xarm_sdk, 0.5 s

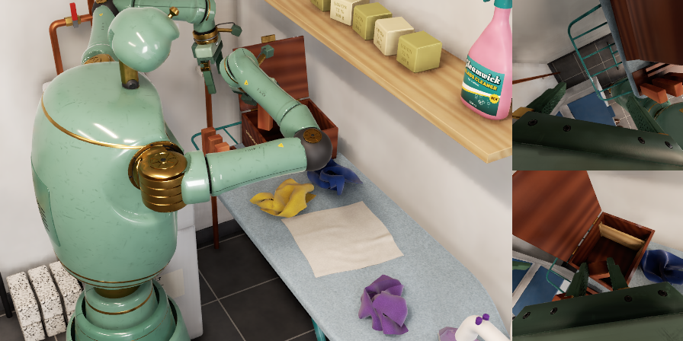R 464 84 1072, 51 42 -75, 63 -77 0, 34. L 418 310 1031, 14 -10 -98, -57 -82 0, 110. Base. Camera -237 -1411 2016, 33 74 -58, 91 -42 -1
right.set_servo_cartesian([463.5, 83.9, 1071.7, -179.8, -41.7, 39.2])
right.set_gripper_position(261)
left.set_servo_cartesian([418.1, 310.3, 1031.3, 179.8, -10.2, -34.9])
left.set_gripper_position(850)
base.move(0.0, 0.0, 0.0)

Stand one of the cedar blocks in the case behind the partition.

right.set_servo_cartesian([503.3, 98.4, 1072.0, -180.0, -41.5, 19.5])
right.set_gripper_position(125)
left.set_servo_cartesian([418.2, 310.4, 1031.3, 179.8, -10.2, -34.9])
base.move(0.2, -0.1, 0.0)
